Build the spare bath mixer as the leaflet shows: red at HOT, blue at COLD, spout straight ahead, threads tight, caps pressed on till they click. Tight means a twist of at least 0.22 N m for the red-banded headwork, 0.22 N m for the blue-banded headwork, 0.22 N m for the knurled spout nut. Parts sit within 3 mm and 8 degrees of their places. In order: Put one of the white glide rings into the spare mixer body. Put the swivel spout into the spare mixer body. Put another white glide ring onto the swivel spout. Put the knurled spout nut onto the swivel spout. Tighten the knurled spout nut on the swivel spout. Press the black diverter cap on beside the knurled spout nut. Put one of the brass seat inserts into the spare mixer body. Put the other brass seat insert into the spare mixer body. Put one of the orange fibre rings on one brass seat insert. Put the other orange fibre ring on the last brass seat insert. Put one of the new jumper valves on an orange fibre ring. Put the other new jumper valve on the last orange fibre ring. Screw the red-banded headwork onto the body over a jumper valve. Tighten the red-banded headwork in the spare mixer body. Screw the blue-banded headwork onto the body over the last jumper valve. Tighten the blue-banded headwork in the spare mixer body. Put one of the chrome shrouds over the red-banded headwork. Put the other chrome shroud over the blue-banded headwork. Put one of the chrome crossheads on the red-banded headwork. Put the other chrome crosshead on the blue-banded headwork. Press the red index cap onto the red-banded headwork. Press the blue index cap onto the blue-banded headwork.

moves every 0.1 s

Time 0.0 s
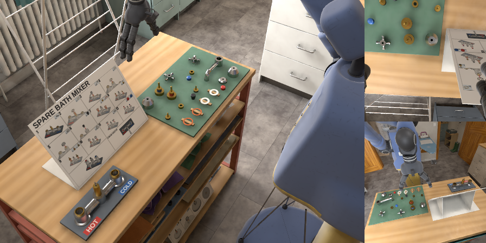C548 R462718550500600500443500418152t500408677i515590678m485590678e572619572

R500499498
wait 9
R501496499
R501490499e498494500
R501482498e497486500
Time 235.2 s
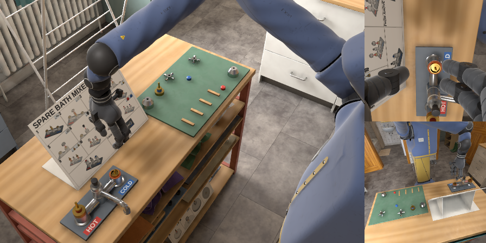C548 R441745461499600500580500440046t500465676i515533678m485533678e531627511

R526497561e531497540
R525498560e531499538
R525500561e531501536
R524502561e531502534
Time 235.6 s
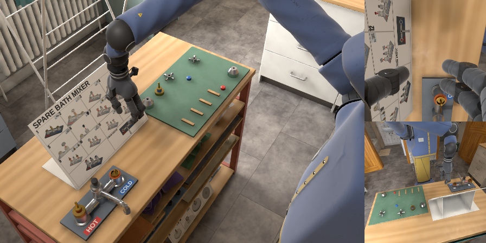C548 R451745487500600500580500440046t500465676i515533678m485533678e546626528

R523504561e530509535
R521504561e529514535
R521506562e529512531
R520508561e527509526
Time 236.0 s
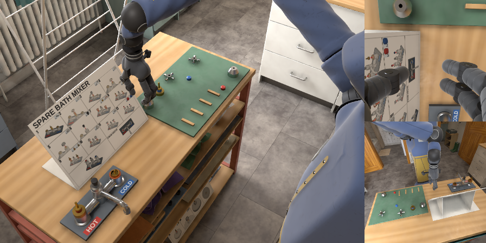C548 R461748513500600499580500440046t500465676i515533678m485533678e560629543

R519509561e526509524
R518511561e523511522
R517514561e521513520
R516519560e518516518
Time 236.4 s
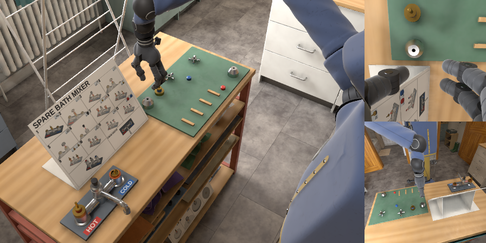C548 R468753540500600499580500440046t500465676i515533678m485533678e571633552

R515523558e514518516
R512529552e511529519
R509533542e507537519
R506531526
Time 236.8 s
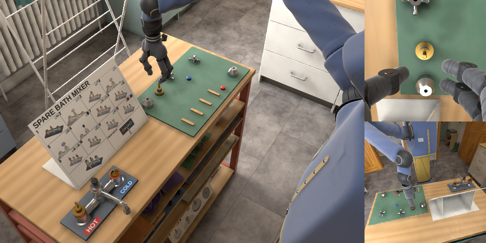C548 R473767561500600499580499440046t500465676i515533678m485533678e577643560

R503524512
R501512501
R501503498
hold
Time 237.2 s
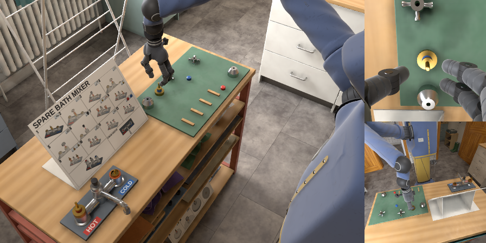C548 R474772562500600500580500440046t500465676i515533678m485533678e577648561

hold
R500507499t500503501i500495500m500495500
R500515499t500504501i500494500m500494500
R500522499t500505500i500494500m500494500e495523505
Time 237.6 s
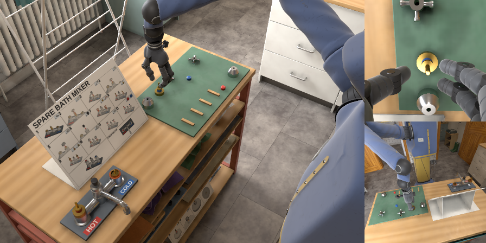C548 R473776563500600500580500440038t500468677i515529678m485529678e576650562

R500523499i500497499m500497499e498529508
R501522498t500511497i500492498m500492498
R501516498t500502500i500499500m500499500
R501507498
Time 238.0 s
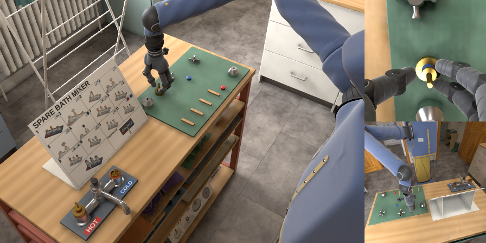C548 R473785563500600500580500440027t500475676i515524678m485524678e575658564

Ri500503501m500503501
hold
hold
R500499499
hold
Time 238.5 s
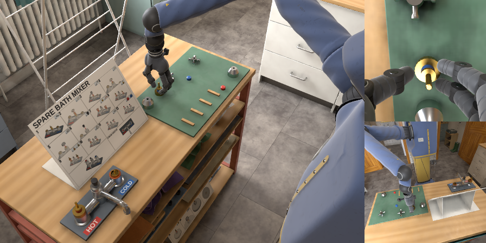C548 R474785563500600500580500440031t500472677i515526678m485526678e575658564

hold
R500498498
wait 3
Rt500505500i500495500m500495500
hold
